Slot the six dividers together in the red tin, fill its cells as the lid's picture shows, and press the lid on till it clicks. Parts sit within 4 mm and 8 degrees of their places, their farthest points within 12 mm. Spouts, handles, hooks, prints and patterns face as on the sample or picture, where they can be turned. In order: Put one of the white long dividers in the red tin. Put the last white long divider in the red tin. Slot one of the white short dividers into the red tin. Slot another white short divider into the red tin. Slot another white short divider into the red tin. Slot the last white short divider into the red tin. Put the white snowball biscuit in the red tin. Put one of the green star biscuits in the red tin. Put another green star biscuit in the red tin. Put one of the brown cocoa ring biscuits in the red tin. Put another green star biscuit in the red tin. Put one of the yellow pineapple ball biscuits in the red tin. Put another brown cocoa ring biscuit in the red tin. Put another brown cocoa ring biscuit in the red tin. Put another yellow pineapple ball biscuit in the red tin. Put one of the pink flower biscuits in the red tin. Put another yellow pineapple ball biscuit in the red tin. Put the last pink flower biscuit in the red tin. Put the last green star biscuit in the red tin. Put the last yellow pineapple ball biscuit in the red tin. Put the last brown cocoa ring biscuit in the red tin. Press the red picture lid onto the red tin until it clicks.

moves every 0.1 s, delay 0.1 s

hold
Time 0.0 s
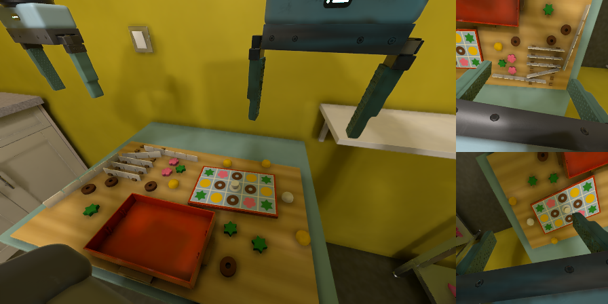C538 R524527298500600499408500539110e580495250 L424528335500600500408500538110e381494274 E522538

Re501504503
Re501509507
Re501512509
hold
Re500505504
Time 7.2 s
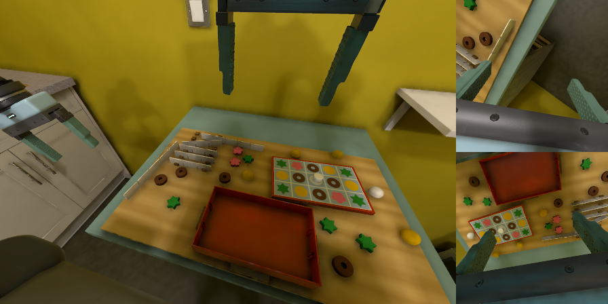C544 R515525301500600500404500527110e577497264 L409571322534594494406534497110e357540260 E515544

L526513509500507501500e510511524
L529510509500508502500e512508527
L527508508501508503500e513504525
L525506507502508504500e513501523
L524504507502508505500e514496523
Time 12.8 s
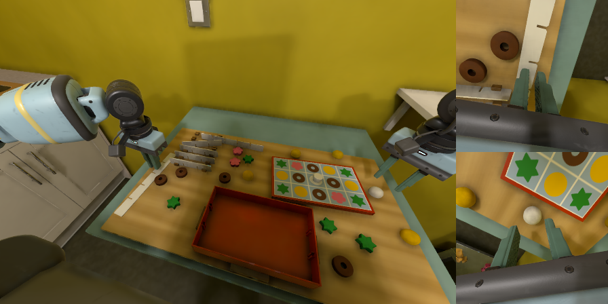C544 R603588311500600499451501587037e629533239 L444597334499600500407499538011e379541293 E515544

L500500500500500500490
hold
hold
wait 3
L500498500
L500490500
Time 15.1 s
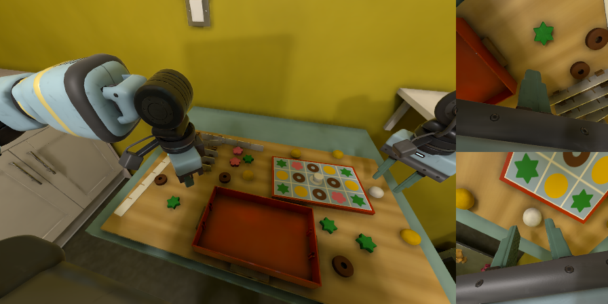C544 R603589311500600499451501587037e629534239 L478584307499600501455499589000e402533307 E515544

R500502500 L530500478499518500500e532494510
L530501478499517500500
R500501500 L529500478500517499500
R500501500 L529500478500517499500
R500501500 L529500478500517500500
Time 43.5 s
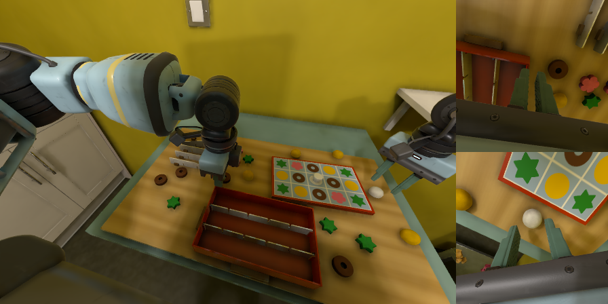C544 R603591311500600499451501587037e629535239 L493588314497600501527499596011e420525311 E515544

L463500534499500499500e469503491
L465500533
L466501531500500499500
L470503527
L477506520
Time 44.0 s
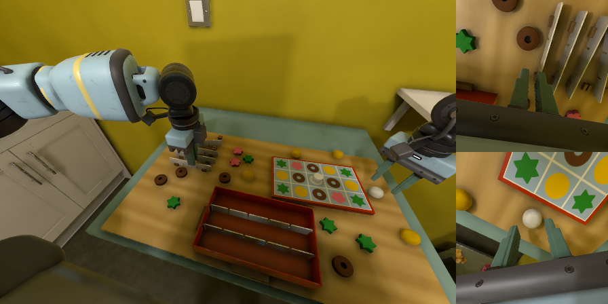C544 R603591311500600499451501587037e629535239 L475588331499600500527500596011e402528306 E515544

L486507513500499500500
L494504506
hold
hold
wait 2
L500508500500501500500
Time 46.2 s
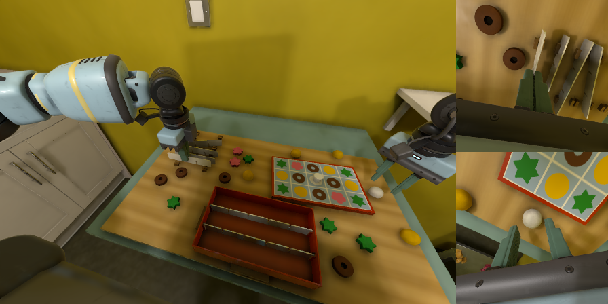C544 R603591311500600499451501587037e629535239 L469589336500600501524499597001e398531305 E515544

L511487483500484500500e504490500
L513497481500482500500e505493501
L513500480500481500500e508493502
L513501480499482500500
L513500480499482500500
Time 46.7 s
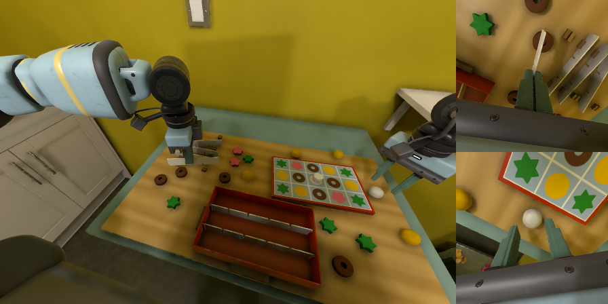C544 R603590311500600499451501587037e629535239 L475584326500600501493499600001e400526305 E515544

L512500480500481500500
L512500480500481500500
L513500480500481500500
L513500480500481500500
L513500480500481500500e511491502
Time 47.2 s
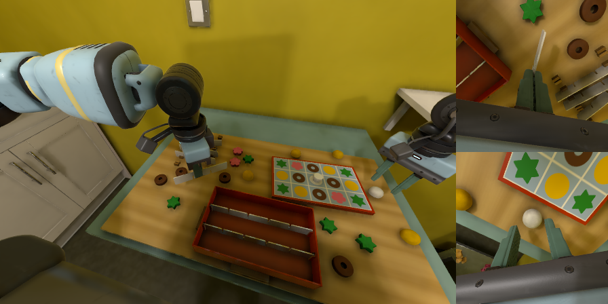C544 R603591311500600499451501587037e629535239 L482584315499600501458499591001e405524306 E515544

L512500480499481499500
L513500480499481499500
L513500481500481500500
L513500480500482500500
L513500480500481500500
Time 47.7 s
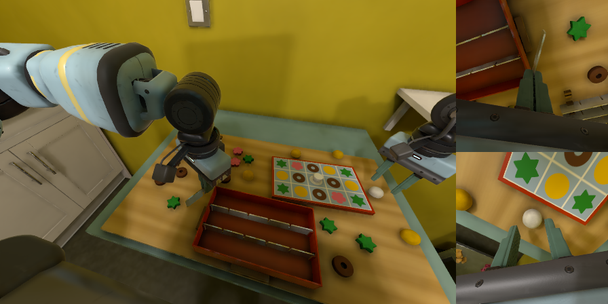C544 R603591311500600499451501587037e629535239 L489584304500600500429500570001e412520308 E515544

L512500480500481500500
L512500480500481500500
L512500481500482500500e517490500
L512501482500483499500
L510502484500485499500
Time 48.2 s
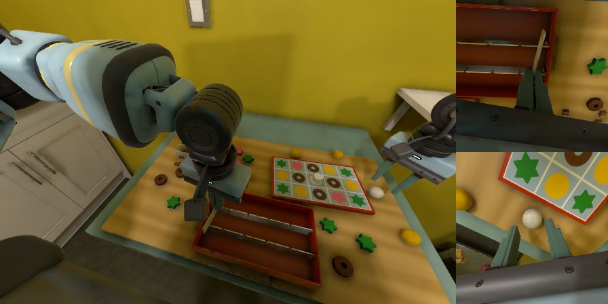C544 R603590311500600499451501587037e629535239 L496584293500600500409499541001e420516309 E515544

L508503488500488500500
L505503493500493500500
L502502497
L500500499499499500500
hold
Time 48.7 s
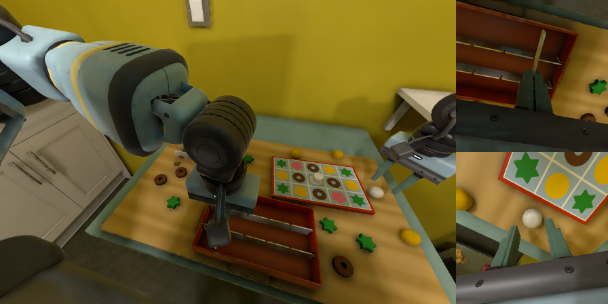C544 R603590311500600499451501587037e629535239 L499585288500600500404500527001e426514309 E515544

L500500501500500500500
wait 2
L500502499
L500505499
L500510500
L500513500
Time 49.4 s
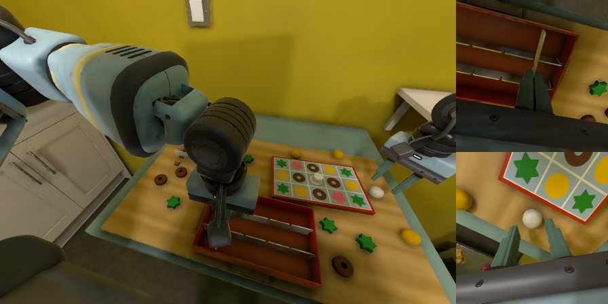C544 R603590311500600499451501587037e629535239 L499586288500600500404500527001e426515309 E515544

L500514500
L500516501500500500500
L500510500
L500507500
L500506500
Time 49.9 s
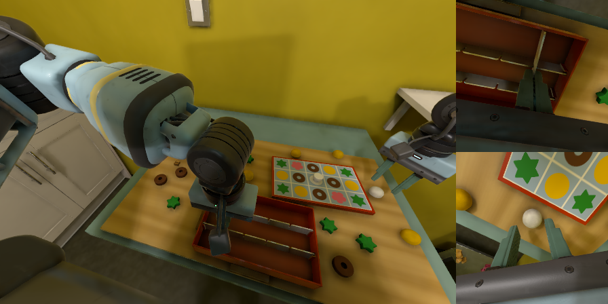C544 R603590311500600499451501587037e629535239 L499592288500600501404500527001e427518310 E515544

L500506500
L500506500e502499500
L500506500
L500506500
L500507500
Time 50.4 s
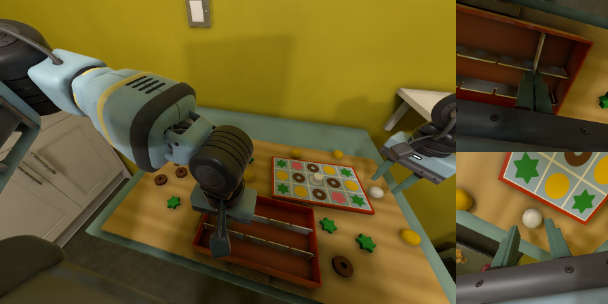C544 R603590311500600499451501587037e629535239 L499596288500600501404500527001e428519311 E515544

L500507500
hold
hold
L500504500
L500502500501500500510
L500501500
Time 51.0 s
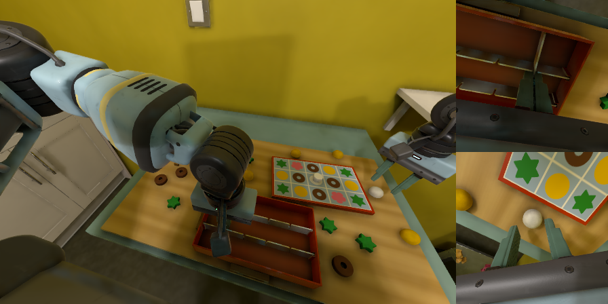C544 R603591311500600499451501587037e629535239 L499596289500600500404500527001e428520311 E515544

hold
hold
L500498500
L500489500
L499481502500499500500
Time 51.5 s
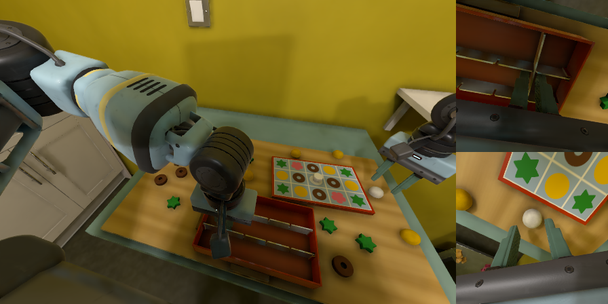C544 R603591311500600499451501587037e629535239 L499596288500600501404500527011e428519311 E515544

L497480510500493500500
L494484518500487500500
L492492523500484500500
L491498525500482500500
L491500526500481500500e486501498
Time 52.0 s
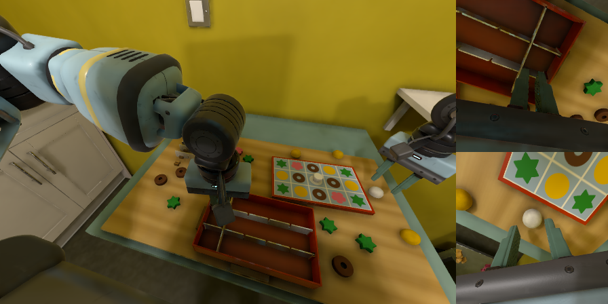C544 R603591311500600499451501587037e629535239 L496587297500600501400500507011e422516309 E515544

L491500526500482500500e488498497
L491500526500482500500
L491500525500482500500
L492500525500482500500
L492500526500482500500
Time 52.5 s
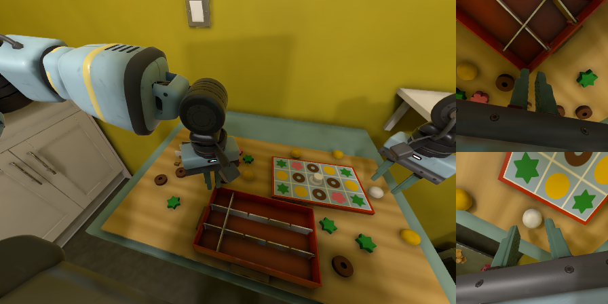C544 R603591311500600499451501587037e629535239 L491587309500600500403500476011e416517308 E515544

L491500526500481500500
L491500525500482500500
L491500525501482500500
L491500526501482500500e497500499
L491500525500482500500e498499499
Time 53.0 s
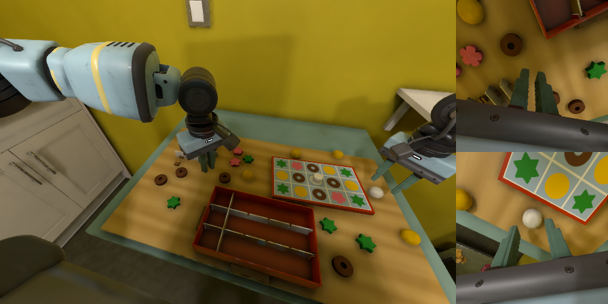C544 R603591311500600499451501587037e629535239 L486587325500600500420500440011e412519308 E515544

L492499525500482500500e500500500
L491499526500482500500e499501500
L491500525500482500500
L491500525501482500500
L492500526501482500500
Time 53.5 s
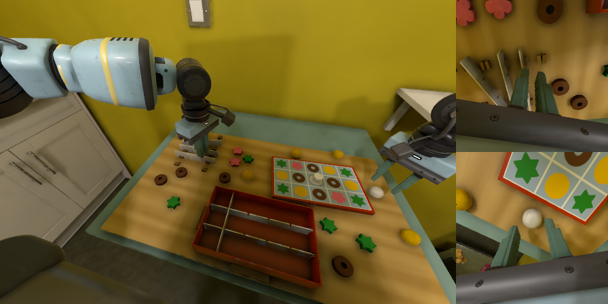C544 R603591311500600499451501587037e629535239 L481587339500600500445500416011e412519307 E515544

L492501525500483500500
L492502522500484500500
L494505517501488500500
L496508512501492500500
L498506506500495500500
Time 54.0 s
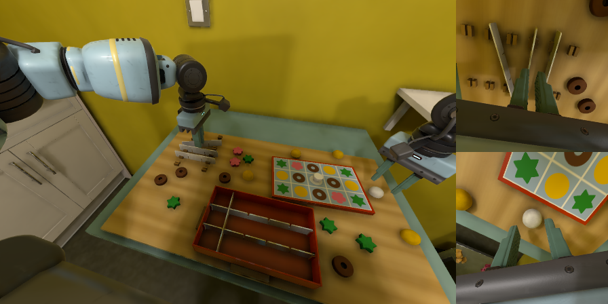C544 R603590311500600499451501587037e629535239 L477589351500600500471500404011e413521309 E515544

hold
hold
hold
L501501500500501500500
L502504500
L502509499
